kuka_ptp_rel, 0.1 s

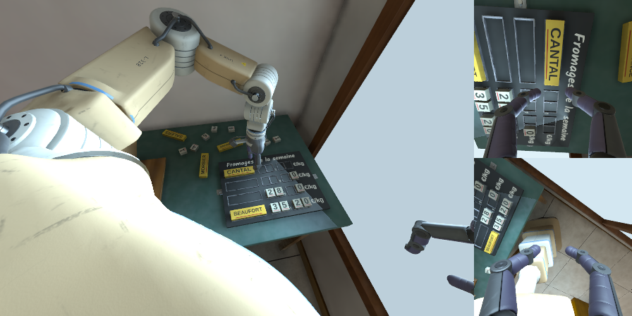R joints 139 25 -112 127 -63 35 -68, 293 -181 1134, 0 0 -100, -18 -98 0, 40, tips 0 -29 146, 0 28 147. L joints 100 29 -116 99 -67 5 35, 394 237 938, 0 -1 -100, 57 83 -1, 39, tips 0 28 146, 0 -28 146. Torso joints 572. Base. Head 40 52. Camera 75 49 1434, 47 39 -79, 64 -77 0

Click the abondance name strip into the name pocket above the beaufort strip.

R: PTP_REL {A1 0.29, A2 0.02, A3 0.11, A4 -0.17, A5 -0.11, A6 0.41, A7 -0.13}
R: GRIP(39.9)
L: PTP_REL {A1 0.95, A2 2.22, A3 -2.01, A4 -2.63, A5 0.67, A6 1.43, A7 -3.49}
L: GRIP(39.6)
L: SET_index({index_x 0.0, index_y -1.2, index_z 0.5})
SET_torso({t1 -2.0})
